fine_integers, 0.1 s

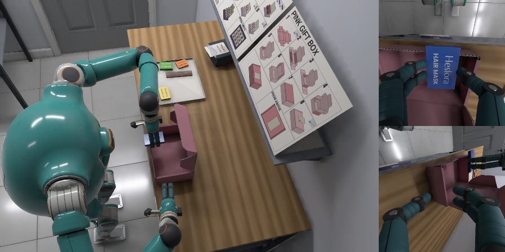R 357 -215 964, 11 77 -62, 10 62 78, 39, tips 0 -29 145, 12 27 147, -12 28 146. L 347 48 938, 3 -10 -99, 1 100 -10, 50, tips 0 34 145, 12 -33 147, -12 -33 147. Base. Camera 282 -591 2120, 16 49 -86, 97 -22 7
35744,-21486,96418,2160,27722,13362,3927,0,-2889,14532,1152,2737,14670,-1152,2760,14628,34726,4799,93790,115,31057,-1487,5018,0,3390,14543,1151,-3349,14674,-1151,-3326,14690,0,0,0

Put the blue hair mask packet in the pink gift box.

35768,-21503,96434,2161,27707,13385,3924,0,-2921,14531,1152,2813,14622,-1151,2807,14619,35635,192,93689,157,30625,-830,3565,0,2265,14338,1151,-2474,14551,-1151,-2361,14551,4,-2,1
